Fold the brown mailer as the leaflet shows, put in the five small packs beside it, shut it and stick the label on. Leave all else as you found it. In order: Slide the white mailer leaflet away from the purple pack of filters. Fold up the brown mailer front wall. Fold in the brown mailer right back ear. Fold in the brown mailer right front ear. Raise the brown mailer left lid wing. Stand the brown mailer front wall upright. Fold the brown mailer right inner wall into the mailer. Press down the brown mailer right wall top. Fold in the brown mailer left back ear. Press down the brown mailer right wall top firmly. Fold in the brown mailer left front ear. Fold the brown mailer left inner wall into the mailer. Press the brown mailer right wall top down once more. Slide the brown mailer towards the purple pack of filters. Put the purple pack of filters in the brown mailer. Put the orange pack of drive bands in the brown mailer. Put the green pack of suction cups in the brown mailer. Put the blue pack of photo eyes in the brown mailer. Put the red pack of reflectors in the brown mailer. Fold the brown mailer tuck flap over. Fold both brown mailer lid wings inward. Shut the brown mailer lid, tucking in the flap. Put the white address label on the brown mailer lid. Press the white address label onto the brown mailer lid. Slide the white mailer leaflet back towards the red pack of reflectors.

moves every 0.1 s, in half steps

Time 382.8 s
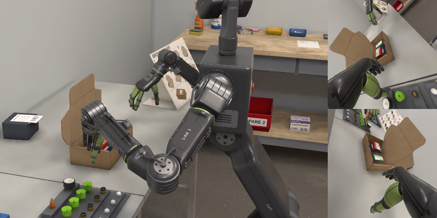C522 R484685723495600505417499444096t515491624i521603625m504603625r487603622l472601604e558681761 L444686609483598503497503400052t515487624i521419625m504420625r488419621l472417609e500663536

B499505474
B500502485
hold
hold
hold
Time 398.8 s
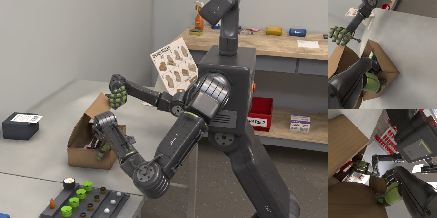C522 R444669690445491417583505445032t515523624i521572626m504568626r487568622l472571609e519687729 L444705640463592510475500403004t515464624i520445625m504445625r488447621l472448609e492678553

R491506507502500506500t500504500i500494500l500495500
R491506507t500504500i500499500r500498500
R491506507501502504500t500499500i500497499r500497500l501496500
R493506506502502506500t501509498i500492498m500497499r500496500l501496500
R493506506503500512500t502518495i500486497m500495498e487502475
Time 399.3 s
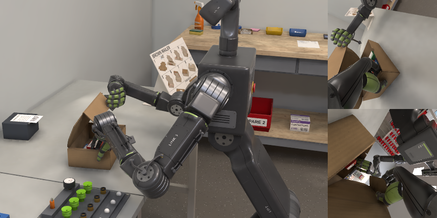C522 R443670690445489417583509445026t515527624i520571626m504565625r487563621l473565609e518686729 L444705640463592510475500403004t515464624i520445625m504445625r488447621l472448609e492678553

R495508505504500513500t502522493i500484496m500494498e473506433
R499506502502502508500t501513496i500489497m500497499e477506432
Rt499506498m500497499r500497500l500497500e490502465 L502514499
R501500502t498501500i501491498m500499500
Rt497498501i501493499m500500501
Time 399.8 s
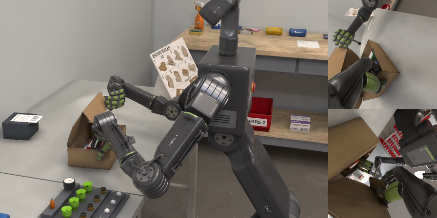C522 R442671691446487417582515444009t517538622i520566625m504558623r487559621l473561609e514687718 L444705640463592510475500403004t515464624i520445625m504445625r488447621l472448609e492678553

Rt497495501i501495499 Lt501477491r500503498l501501500
Rt497495501m500502501
Ri501497500
R503496503501500496500t499500500i500499500m500501500 Lt501476490m500504498r500502499
R506490500499500488500t501503500i500501500m500499500e506502515
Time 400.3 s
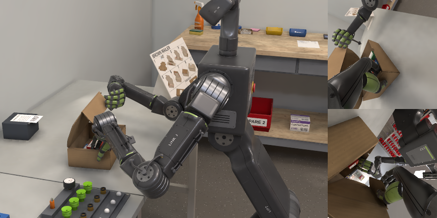C522 R442671690446488417582513444015t516533623i520566626m504560625r487559621l473561609e514687718 L444705640463592510475500403004t515464624i520445625m504445624r487446621l472448609e492678553

R508484498496500478500t501500500i500502500m500501500r500502500l500502500e510502522
R508482498494500472500t500498500i500504500m500504500r500505500l500505500e510502522
R505482496494500471500t499489500i500510500m500513500r500513500l500513500e508500523
R501484498496500472500t497485501i501512500m500513501e507496525
R499484498495500474500t497486501i501511500r500511500l500511500e505494526
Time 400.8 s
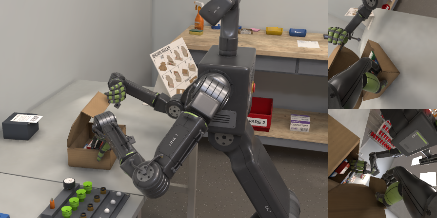C522 R443667690444499417582490444038t516522624i520577625m504572625r487571621l473573609e516687724 L444705640463592510475500403004t515464624i520445625m504445624r487446621l472448609e492678553

R499484498496500476500t499494500i502507499m500504500e505494526
R498486499495500474500t500499500e503492526
R496486501494500472500m500501500e501488527
R494484502493500469500i501500500e500488521
R494484502493500469500i500498500e495490512
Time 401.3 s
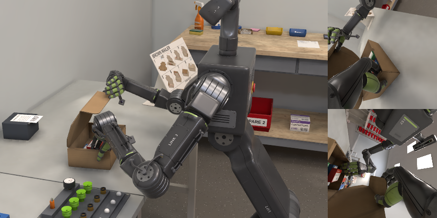C522 R442663690445511417576466445045t515519624i522582625m504575625r487575621l473577609e517684731 L444705640463592510475500403004t515464624i520445625m504445624r487446621l472448609e492678553

R494486502493500469500i500497501
R492486502493500469500i500497501 Lt501477491i500515494r500501499l500501499
R492486502496500470500i500497501
R495486504496500470500i500497500
R495488505494500472500
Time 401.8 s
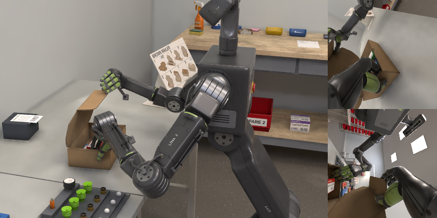C522 R440660690450522416563443447043t515519624i521578626m504575625r487575621l473577609e515682732 L444705640463592510475500403004t515464624i520445625m504445624r487446620l472448608e492678553

R495490505494500472500i500498500
R495490505494500472500
R495490505494500472500
R498490515494500472500i499500500
R503490532496500472500
